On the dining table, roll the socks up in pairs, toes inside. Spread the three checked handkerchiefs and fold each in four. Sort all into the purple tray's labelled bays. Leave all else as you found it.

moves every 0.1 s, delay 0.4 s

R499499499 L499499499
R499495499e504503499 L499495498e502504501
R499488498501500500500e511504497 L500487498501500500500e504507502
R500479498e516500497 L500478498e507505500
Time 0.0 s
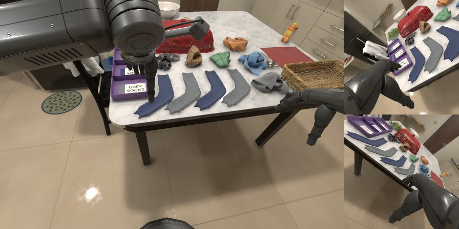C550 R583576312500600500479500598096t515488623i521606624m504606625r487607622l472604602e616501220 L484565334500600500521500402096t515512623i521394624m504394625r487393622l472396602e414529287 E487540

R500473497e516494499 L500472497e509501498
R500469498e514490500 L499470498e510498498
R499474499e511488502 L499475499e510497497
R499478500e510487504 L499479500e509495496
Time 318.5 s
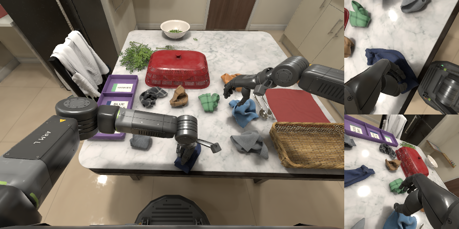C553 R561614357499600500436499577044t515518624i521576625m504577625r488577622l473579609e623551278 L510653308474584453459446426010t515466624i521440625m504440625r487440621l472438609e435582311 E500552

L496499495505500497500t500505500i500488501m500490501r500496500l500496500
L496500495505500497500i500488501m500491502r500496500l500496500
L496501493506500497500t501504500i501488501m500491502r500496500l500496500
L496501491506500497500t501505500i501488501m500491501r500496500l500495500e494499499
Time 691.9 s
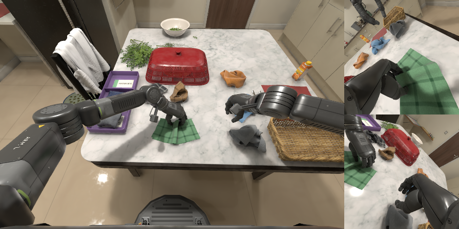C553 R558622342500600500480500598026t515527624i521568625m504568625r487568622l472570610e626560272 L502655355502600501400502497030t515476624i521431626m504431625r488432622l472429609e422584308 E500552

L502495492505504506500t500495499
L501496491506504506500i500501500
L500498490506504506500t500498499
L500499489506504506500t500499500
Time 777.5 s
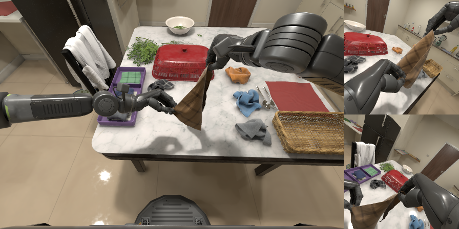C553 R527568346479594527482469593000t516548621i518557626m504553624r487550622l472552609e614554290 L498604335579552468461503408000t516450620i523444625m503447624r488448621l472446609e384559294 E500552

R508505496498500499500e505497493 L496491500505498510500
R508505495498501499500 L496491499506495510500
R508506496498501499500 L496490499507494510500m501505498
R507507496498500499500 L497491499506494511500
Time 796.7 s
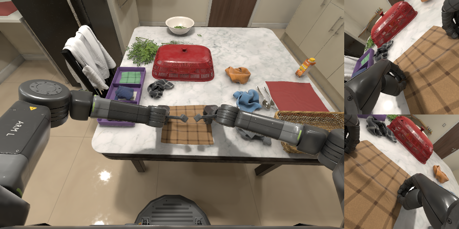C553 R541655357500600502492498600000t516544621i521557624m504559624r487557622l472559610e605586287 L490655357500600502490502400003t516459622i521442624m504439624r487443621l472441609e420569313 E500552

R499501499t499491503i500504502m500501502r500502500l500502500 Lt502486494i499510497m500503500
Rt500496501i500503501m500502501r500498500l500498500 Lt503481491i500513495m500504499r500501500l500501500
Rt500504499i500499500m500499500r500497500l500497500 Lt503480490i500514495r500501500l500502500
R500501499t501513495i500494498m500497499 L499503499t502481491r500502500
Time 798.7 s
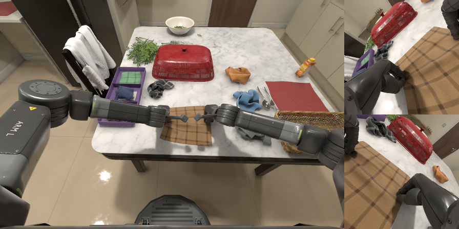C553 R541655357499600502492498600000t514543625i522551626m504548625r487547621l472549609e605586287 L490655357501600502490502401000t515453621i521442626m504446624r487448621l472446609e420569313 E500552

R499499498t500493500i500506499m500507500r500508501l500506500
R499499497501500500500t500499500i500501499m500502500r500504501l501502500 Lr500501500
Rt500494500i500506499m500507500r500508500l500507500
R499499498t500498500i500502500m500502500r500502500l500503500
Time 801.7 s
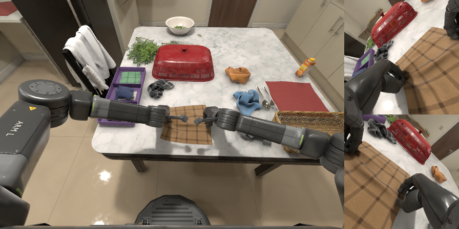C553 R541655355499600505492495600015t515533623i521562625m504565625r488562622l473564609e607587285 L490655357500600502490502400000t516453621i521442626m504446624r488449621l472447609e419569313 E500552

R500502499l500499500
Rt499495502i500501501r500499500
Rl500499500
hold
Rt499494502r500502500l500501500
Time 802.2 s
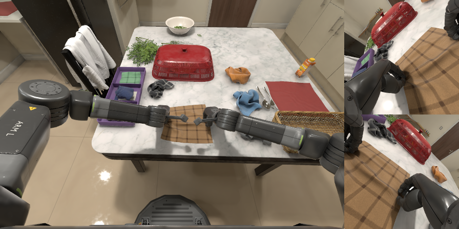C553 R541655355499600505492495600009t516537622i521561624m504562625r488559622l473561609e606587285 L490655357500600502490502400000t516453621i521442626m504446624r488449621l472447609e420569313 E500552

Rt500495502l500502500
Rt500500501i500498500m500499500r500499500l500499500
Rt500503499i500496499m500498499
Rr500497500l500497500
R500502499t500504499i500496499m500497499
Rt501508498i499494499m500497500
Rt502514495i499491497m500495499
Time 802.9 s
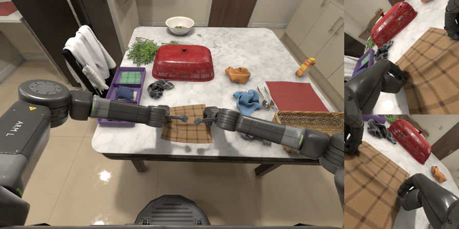C553 R541655355499600505492495600008t515538623i521561625m504562625r488559622l473560609e606587285 L490655357500600502490502400000t516453621i521442626m504446624r488449621l472447609e420569313 E500552

R500502499t502517492i499490496m501495498r500499500l500499500
Rt501512495m500496499r500498500l500498500
Rt501508497i500493498m500498500
R500502499t502505498i500494498r500498500
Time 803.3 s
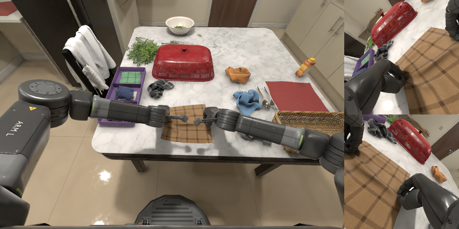C553 R541655355499600505492495600000t516545621i520555624m504558624r488556622l472558609e606587285 L490655357500600502490502400000t516453621i521442626m504446624r488449621l472447609e419569313 E500552

R500503499t501503499i500495499l500499500
Rt501505499i500494499r500498500l500499500
Rt501506498r500499500
R500503498t502512495i500492497m500498499r500499500l500499500
R500503498t504521489i499487494m500495498r500499500l500498500
Rt504521489i499486494
hold
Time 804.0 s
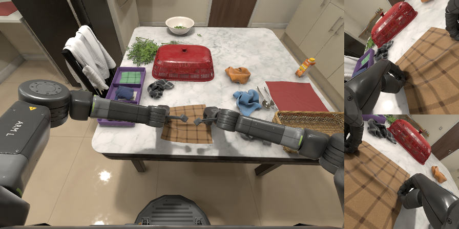C553 R541655356499600506492494599000t515546621i521554624m504554623r488553622l472555609e606587285 L490655357500600502490502400000t516453621i521442626m504446624r488449621l472447609e419569313 E500552

Rt500489504i500503501m500504502r500499500
R499499500500500500500t500494504i499498501m500499502r500495500l500495500 L499499500
hold
Rt501500502i500496501m500496501
Rt501502501i500494499m500495500 L500499499
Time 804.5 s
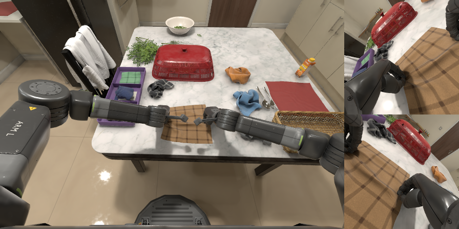C553 R541655356499600506492494599000t515547621i521554624m504553623r488552622l472553609e606587285 L490655357500600502490502400000t516453621i521442626m504446624r488449621l472447609e419569313 E500552

Rt501504500i500493498m500495500
Rt501506498m501498499
Rt503517493i499488495m501495497
Rt504529486i498482492m501492495
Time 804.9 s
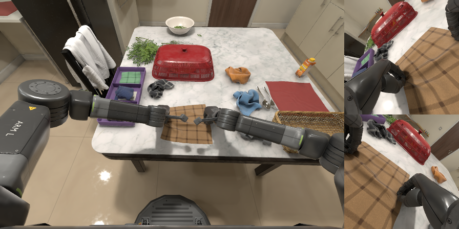C553 R541655356499600506492494599000t514543624i521553626m504552626r488547622l472549609e606587285 L490655357500600502490502400000t516453621i521442626m504446624r488449621l472447609e419569313 E500552

Rt505531483i497480491m501491495
Rt505530484
hold
hold
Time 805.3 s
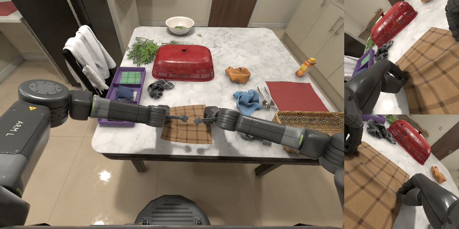C553 R541655356499600506492494600000t514545624i522551626m504549625r488547622l472549609e606587285 L490655357500600502490502400000t516453621i521442626m504446624r488449621l472447609e420569313 E500552

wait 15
R499495499498500500500t505527485
R499491500497500499500t503518491i497486494m500495497r500502500l500502500
R499491501t502500498i499501499m499504499r500507500l500507500
Rt501494501i499501500m499503500r500506500l500505500
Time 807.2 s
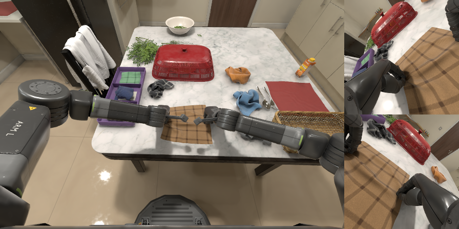C553 R541655356499600506492494599000t514548623i522551626m505549625r488547622l472549609e606587285 L490655357500600502490502400000t516453621i521442626m504446624r488449621l472447609e419569313 E500552

R499498500t501489501i500504499m499507500r500507500l500509500
Rt501493502i500502500m500503501r500503500l500504500
R499499501t501491501i500508500m500507500r500508500l501506500
R499499501t500497500i500503500m500502500r500503500l500503500
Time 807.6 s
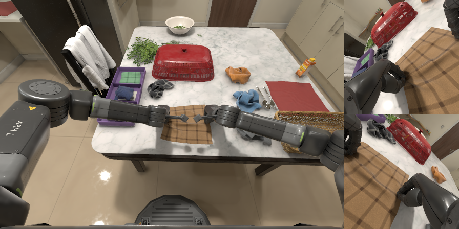C553 R541653356500600503492497600000t514546623i521554626m504552625r488551622l472553609e606586286 L490655357500600502490502400000t516453621i521442626m504446624r488449621l472447609e419569313 E500552

R499499501t500493500i500507500m500507500r500507500l500508500
Rt500498500i500501500m500501500r500501500l500502500
R499499501t500494500i500506500m500506500r500506500l500506500
Rt500490500i500510500m500510500r500509500l500510500
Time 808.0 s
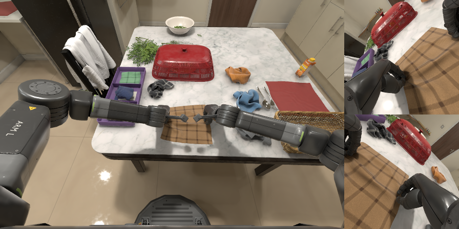C553 R541653356500600503492497600009t515535624i521559626m504559625r488559622l473560609e606586286 L490655357500600502490502400000t516453621i521442626m504446624r488449621l472447609e419569313 E500552

Rt500489500i500511500m500511500r500509500l500510500
Rr500508500l500507500
hold
hold
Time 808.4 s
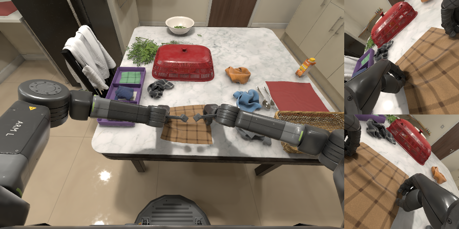C553 R540653357500600503492497600022t515528624i521566626m504566625r488566622l472568609e606586286 L490655357500600502490502400000t516453621i521442626m504446624r488449621l472447609e419569313 E500552

hold
Rt500498500i500501500m500502500r500501500l500502500
Rt500496500i500503500m500503500r500503500l500504500
Rt500497500m500503500
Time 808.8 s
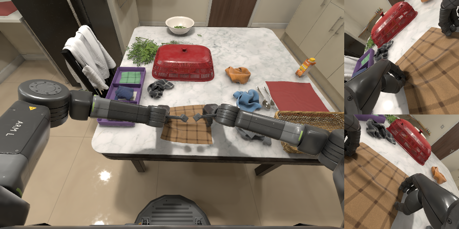C553 R540653357500600503492497600037t515521624i521573626m504573625r487574622l472575609e606586286 L490655357500600502490502400000t516453621i521442626m504446624r488449621l472447609e419569313 E500552

hold
R500498500
hold
Rt500498500i500502500m500502500r500502500l500501500
R499499499t500496500i500503500m500503500r500503500l500503500
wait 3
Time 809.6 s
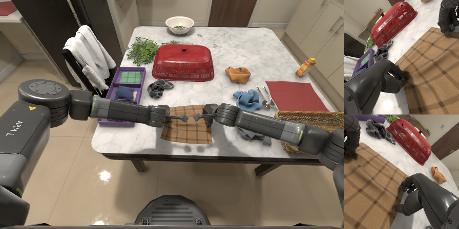C553 R541653357500600503492497600043t515518624i521576626m504576625r487577622l472579609e606586286 L490655357500600502490502400000t516453621i521442626m504446624r488449621l472447609e419569313 E500552

R499500499
R499502499
R500504499
R500505499
R499503499
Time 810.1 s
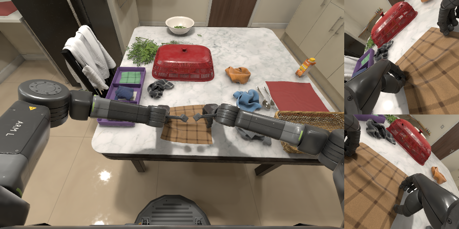C553 R540653357500600503492497600050t514514624i521579626m504579625r487579622l472582609e606586286 L490655357500600502490502400000t516453621i521442626m504446624r488449621l472447609e419569313 E500552

R499501499
Rt501500500
hold
hold
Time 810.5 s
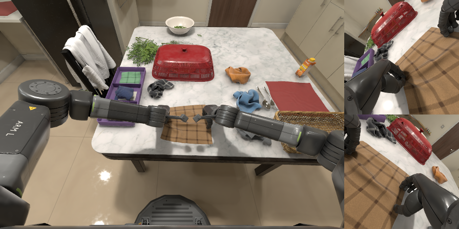C553 R540655357500600503492497600050t514514624i521579626m504579625r487579622l472582609e605587286 L490655357500600502490502400000t516453621i521442626m504446624r488449621l472447609e419569313 E500552

Rt501503500i500497499m500499500r500495500l500495500
R500501499t501508499i500495499m500498499r500493500l500493500
R500502499t502512499i500494499m500497499
Rt501511499i500495500m500497500
Rt501506500r500498500l500497500
R500502500t500501500m500497500r500497500l500496500
Rm500498500l500498500
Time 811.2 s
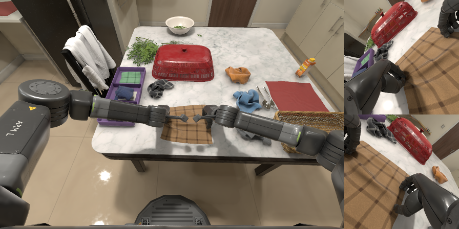C553 R540655357500600503492497600043t515518624i521575625m504578625r487574622l472576609e605587286 L490655357500600502490502400000t516453621i521442626m504446624r488449621l472447609e419569313 E500552

Rt500497500i500502500m500499500r500501500l500502500
Rt500497501r500503500
Rt500497501r500503500l501503500
Rt500498501r500498500l501498500
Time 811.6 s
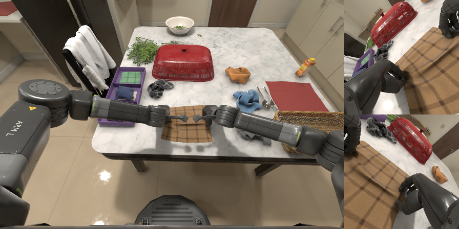C553 R540655357500600503492497600033t515524623i521571625m504574625r487571622l472572609e605587287 L490655357500600502490502400000t516453621i521442626m504446624r488449621l472447609e420569313 E500552

Rt501505500i500496500m500498500r500495500l500496500
Rt501512498i500492499m500496500l500496500
Rt502516496i500491498m500495499l500497500
Rt500497501i500500501m500497500r500501500l500501500
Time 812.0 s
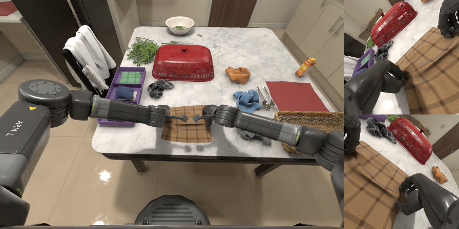C553 R540655358500600503492497600035t515523624i521573625m504574625r487573622l472575609e605587287 L490655357500600502490502400000t516453621i521442626m504446624r488449621l472447609e420569313 E500552

R500501499t500498501i500500501m500499500r500497500l500497500
R500501498t500503500i500498500m500498500r500496500l500496500
Rt500504500l500495500
Rr500497500
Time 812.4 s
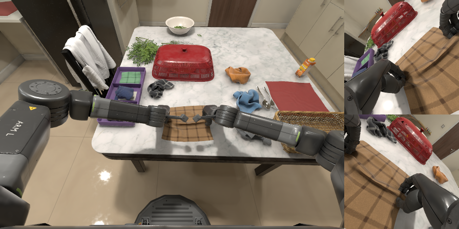C553 R540655357500600503492497600017t516535621i521565624m504569624r487568622l472570609e605587287 L490655357500600502490502400000t516453621i521442626m504446624r488449621l472447609e420569313 E500552

R500502499500500500500m500499500l500498500
Rt500505499i500496500m500498500r500498500l500498500
Rt500506498i500496499m500497500
Rt501513496i499492498m500495499r500498500l500498500
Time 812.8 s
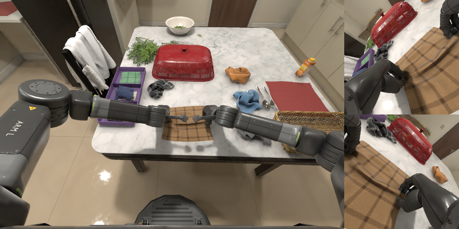C553 R540655357500600503492497600014t516536622i521563624m504567624r487564622l472566609e605587287 L490655357500600502490502400000t516453621i521442626m504446624r488449621l472447609e420569313 E500552

Rt501512496i499492498m500495499r500498500
R500502498t502516493i499489497m500494499r500498500l500498500
Rr500498500l500498500
Rt501510496r500497500l500497500
Rt501507498i500492498
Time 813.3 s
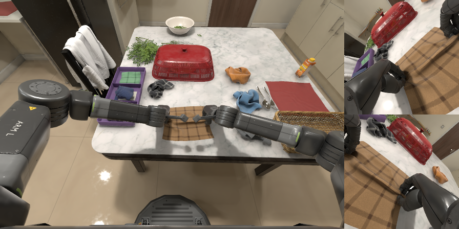C553 R540655358500600504492496600006t516541621i521560624m504564624r487562622l472564609e605587286 L490655357500600502490502400000t516453621i521442626m504446624r488449621l472447609e420569313 E500552

Rt501504499i500494499m500498500r500498500l500498500
Rt500501500i500496499m500499500r500498500
Rt500498501i500497499l500498500
R500499499500500500500t500498501
